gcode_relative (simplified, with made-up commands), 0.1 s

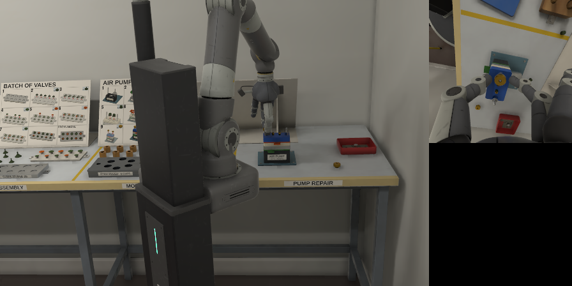R 433 221 943, 0 0 -100, 50 86 0, 36, tips 0 -31 176, 30 125 157, 0 28 178, -30 125 157. Base. Camera -698 -1167 1521, 51 79 -33, 83 -56 -5

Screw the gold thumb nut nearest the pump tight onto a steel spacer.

G91 G1 X0.1 Y-0.3 Z0.8 A0.1 B0.0 C10.7 S35.8
